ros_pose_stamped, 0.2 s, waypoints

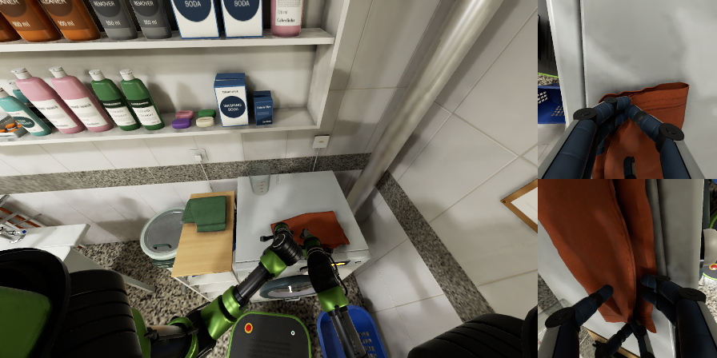R 433 -109 906, 47 18 -86, -88 1 -48, 37, tips 0 -28 145, 12 26 147, -12 26 146. L 433 -21 907, 18 -2 -98, 97 19 18, 0, tips 0 5 146, 12 -4 147, -12 -5 148. Base. Head 5 48. Camera 110 6 1674, 67 6 -74, 9 -100 0
right_pose: {position: {x: 0.4335, y: -0.1088, z: 0.9056}, orientation: {x: -0.695, y: 0.669, z: -0.113, w: 0.237}}
right_gripper: {position: 0.0368}
right_thumb: {thumb_x: 0.0000, thumb_y: -0.0277, thumb_z: 0.1451}
right_index: {index_x: 0.0115, index_y: 0.0262, index_z: 0.1465}
right_middle: {middle_x: -0.0115, middle_y: 0.0262, middle_z: 0.1463}
left_pose: {position: {x: 0.4333, y: -0.0206, z: 0.9074}, orientation: {x: 0.633, y: 0.768, z: 0.052, w: 0.077}}
left_gripper: {position: 0.0000}
left_thumb: {thumb_x: 0.0000, thumb_y: 0.0052, thumb_z: 0.1464}
left_index: {index_x: 0.0115, index_y: -0.0042, index_z: 0.1467}
left_middle: {middle_x: -0.0115, middle_y: -0.0054, middle_z: 0.1479}
base: {forward: 0.0000, left: 0.0000, turn_left: 0.000}
head: {pan: 0.086, tilt: 0.839}

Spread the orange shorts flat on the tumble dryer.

right_pose: {position: {x: 0.4335, y: -0.1089, z: 0.9043}, orientation: {x: -0.695, y: 0.670, z: -0.112, w: 0.237}}
right_gripper: {position: 0.0386}
right_thumb: {thumb_x: 0.0000, thumb_y: -0.0275, thumb_z: 0.1450}
right_index: {index_x: 0.0115, index_y: 0.0316, index_z: 0.1475}
right_middle: {middle_x: -0.0115, middle_y: 0.0271, middle_z: 0.1467}
left_pose: {position: {x: 0.4312, y: -0.0209, z: 0.9077}, orientation: {x: 0.636, y: 0.766, z: 0.055, w: 0.080}}
left_thumb: {thumb_x: 0.0000, thumb_y: -0.0294, thumb_z: 0.1222}
left_index: {index_x: 0.0115, index_y: 0.0218, index_z: 0.1311}
left_middle: {middle_x: -0.0115, middle_y: 0.0240, middle_z: 0.1304}
base: {forward: 0.0008, left: -0.0002, turn_left: 0.000}
head: {pan: 0.080, tilt: 0.836}
